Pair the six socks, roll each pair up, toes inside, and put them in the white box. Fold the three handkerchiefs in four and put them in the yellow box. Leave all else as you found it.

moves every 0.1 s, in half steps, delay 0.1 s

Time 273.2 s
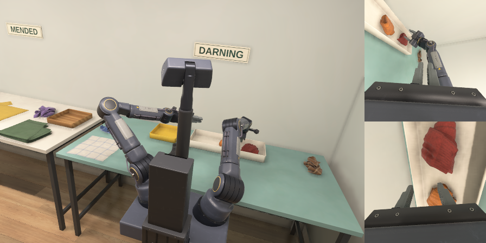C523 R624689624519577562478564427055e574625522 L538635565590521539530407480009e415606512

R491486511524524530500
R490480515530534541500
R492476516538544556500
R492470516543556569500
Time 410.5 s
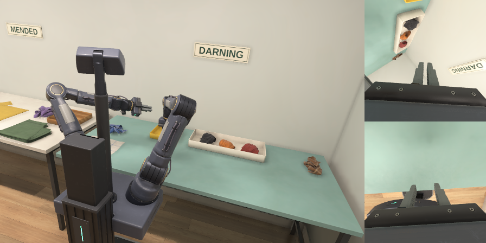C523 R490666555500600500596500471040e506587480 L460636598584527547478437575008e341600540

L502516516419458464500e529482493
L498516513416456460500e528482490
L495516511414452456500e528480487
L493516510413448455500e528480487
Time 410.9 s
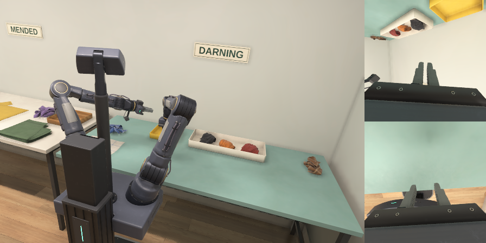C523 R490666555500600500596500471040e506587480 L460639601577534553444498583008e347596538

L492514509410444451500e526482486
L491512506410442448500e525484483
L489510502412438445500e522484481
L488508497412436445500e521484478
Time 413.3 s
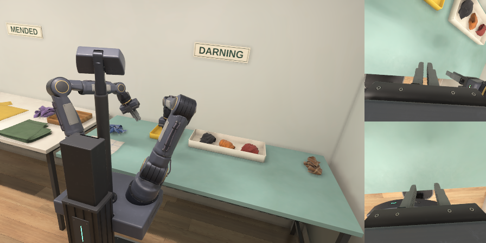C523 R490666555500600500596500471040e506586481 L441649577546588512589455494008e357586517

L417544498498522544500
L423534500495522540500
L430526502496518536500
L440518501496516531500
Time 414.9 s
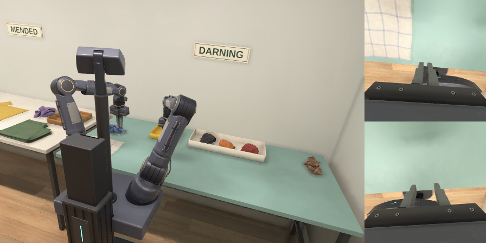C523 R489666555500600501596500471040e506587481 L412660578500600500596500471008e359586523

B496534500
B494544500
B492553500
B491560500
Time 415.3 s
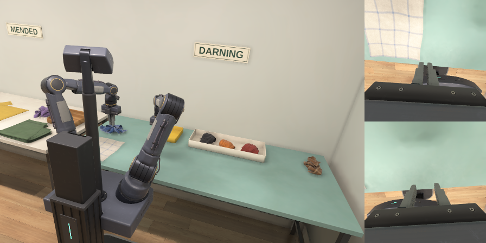C523 R474666557500600501596500471040e493587483 L397660580500600500596500471008e346586525

B491564500
B491568500
B491569500
B490570500
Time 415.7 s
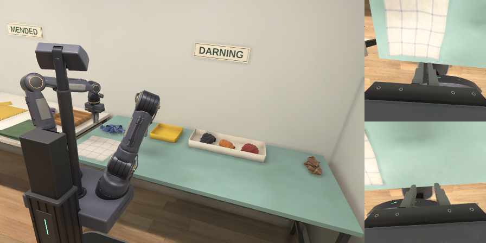C523 R446666561500600501596500471040e467587487 L370660584500600500596500471008e320586529

B490567501
B491565501
B492560500
B493555500
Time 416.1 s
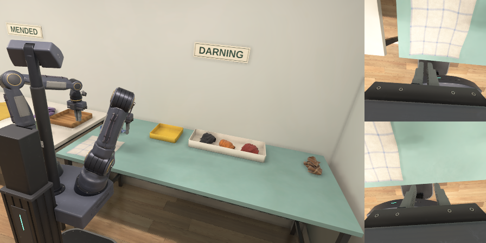C523 R418666566500600501596500471040e438587491 L341660589500600500596500471008e291586533

B494546500
B495537500
B496527500
B497517500
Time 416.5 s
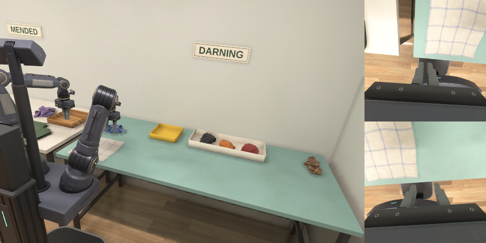C523 R400666569500600500596500471040e418587495 L323660592500600500596500471008e271586537

hold
hold
hold
hold
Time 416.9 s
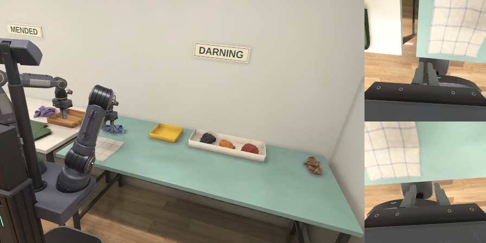C523 R397666569500600501596500471040e414587495 L321660592500600500596500471008e267586537

hold
R493514496500486500488 L502516494500514500520
R491528496500472500500 L504534491500528500500
R489536495500466500500 L504542491500534500500
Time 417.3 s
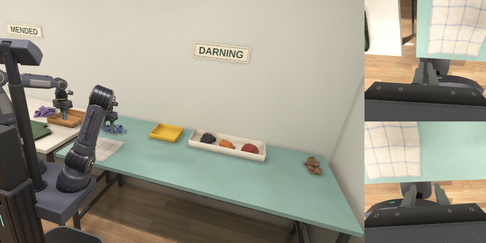C523 R397668569500600500597500477040e414587495 L321663592500600500594500465008e267586537

R488534497500466500500 L504540491500534500500
R487532494500466500500 L504540491500534500500
R489532495500466500500 L505538492501534498500
R489532495500466500500 L505536492501534498500
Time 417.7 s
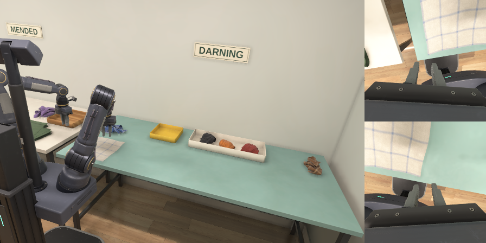C523 R394675568500600500600500502028e414587498 L322671590500600500583500444028e268586539

R488532497500466500500 L504538491500534500500
R488530497500466500500 L503536492500534500500
R491530496500466500500 L503534492500534500500
R491528496501466498500 L503534492502534501500
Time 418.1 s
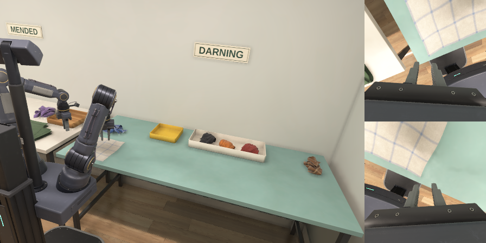C523 R392682568500600500596500527028e415588502 L323679589500600500566500425028e269587542

R491526496500466500500 L503532492502534501500
R491528496502466501500 L503532492500534500500
R491528496500466500500 L504530493500534500500
R491526496500466500500 L504530493500534500500
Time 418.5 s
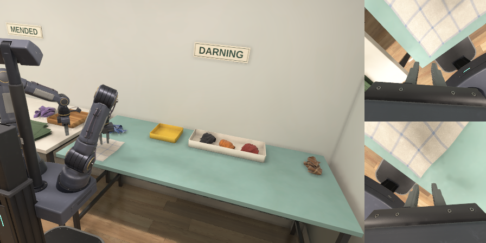C523 R390688567500600500587500549028e416589505 L323686588500600500546500411028e271587545

R489524498500466500500 L504528493501534498500
R492524497500466500500 L503528492500534500500
R492524497500466500500 L503526492500534500500
R494522498500466500500 L503526495500534500500
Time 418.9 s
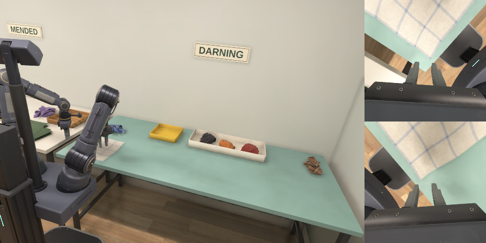C523 R388693567500600500572500569028e417590509 L324693586500600500522500402028e272588549

R492522497500466500500 L503526495500534500500
R492520497502466501500 L503524495500534500500
R492522497500466500500 L502524494501534498500
R492528497500468500500 L503528492501532498500
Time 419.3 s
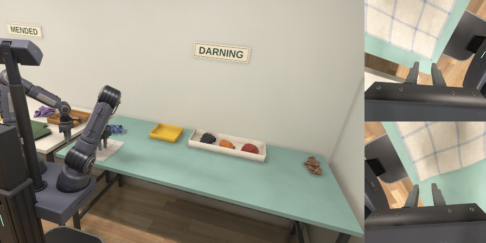C523 R387698567500600500553500585028e418591513 L325698586500600500497500400028e274590553

R489538498500470500500 L505538492500530500500
R487548498502472501500 L507550493500528500500
R486554500500474500500 L507554493500524500500
R489538498501484498500 L504536493500516500500
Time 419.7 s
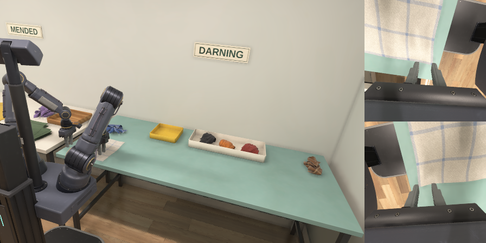C523 R385707567500600500533500594028e418594520 L326707585500600500476500403028e276592559

L502512497
hold
R501498498500500500500
R500498500
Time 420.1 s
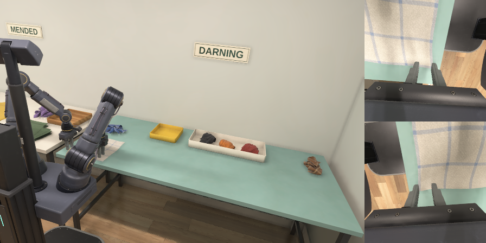C523 R384710567500600500529500596028e418596524 L327710584500600500471500404028e279594562

hold
hold
hold
R499508497 L499508497
R501516498 L499516497
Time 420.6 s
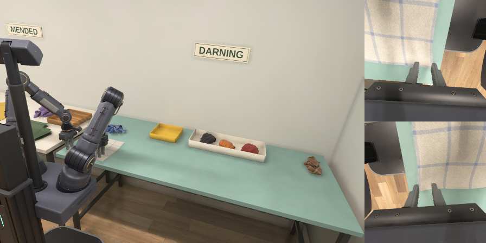C523 R384710567500600500529500596028e418596524 L327710584500600500472500404028e279594562

R501520498 L500520500
R501520498 L500518500
R499520497 L501518498503500499500
R498518499502500501500 L499518497
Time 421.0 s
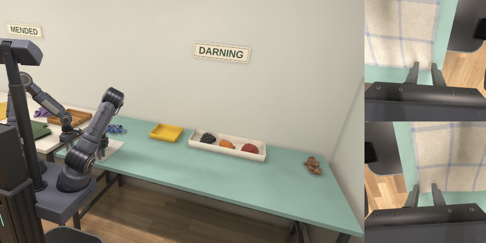C523 R384715567500600500529500596028e418597527 L327715584500600500472500404028e280595565

R498512499 L499512497
hold
hold
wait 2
R501500498 L499502497
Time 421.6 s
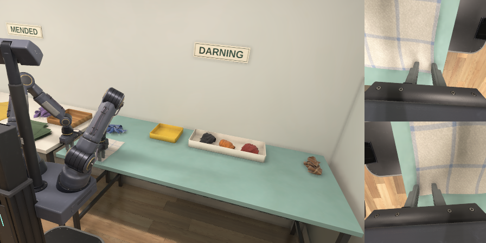C523 R384717567500600500529500596028e418599529 L327717584500600501471501404028e282596566

R501502498
R499504497 L500504500
R498504499 L500502500
R498504499 L498502499
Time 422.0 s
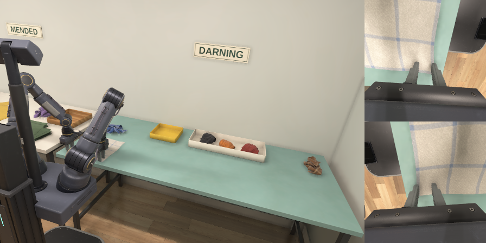C523 R384718567500600500529500596028e418599529 L327718584500600501471501404028e283596567

L499504497
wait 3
R500502500500500500497 L500502500500500500497
R500502500500500500496
R501502503500500500508 L501502503
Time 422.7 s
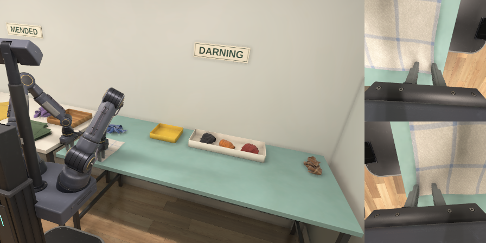C523 R384718567500600500529500596028e418599530 L327718584500600501471501404028e283596567

R501502503 L501502503500500500508
R501502503 L501502503
R501504503500500500497 L501502503500500500497
L501502503
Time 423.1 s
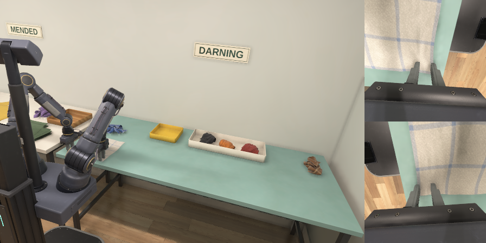C523 R384718568500600500529500596026e418599530 L327718585500600500471500404024e283597567

R501502503 L501502506
R501502503 L499502504500500500497
R501502503500500500508 L501502503
R501504503500500500497 L501502503500500500497
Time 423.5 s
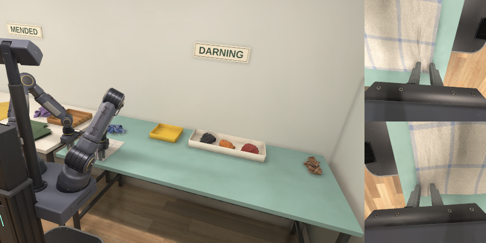C523 R384718569500600500529500596022e418599530 L327718586500600500471500404019e283597568

R502502504 L501500503
L501502503501500498497
R502504501500500500496 L501502503
R502504501500500500497 L501502503502500501497
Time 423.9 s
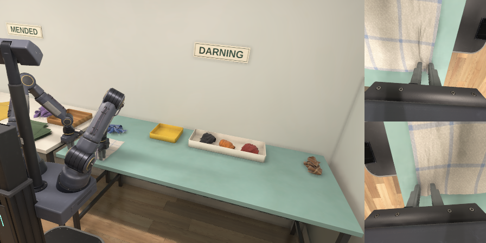C523 R385718570500600500529500596019e418600531 L328718586500600500471500404013e283597568

R502502501 L499502504
R502502501500500500497 L501502503500500500497
L499502502
R501504498500500500497 L498502499500500500497
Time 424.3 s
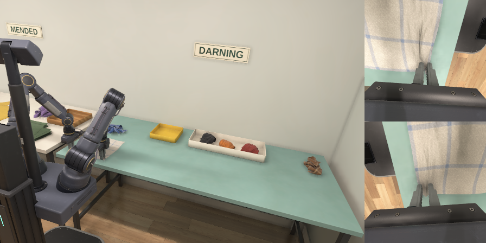C523 R385718570500600500529500596013e418600531 L328718587500600500471500404006e283597568

hold
R501504498500500500497 L498502499
hold
R499504497500500500497
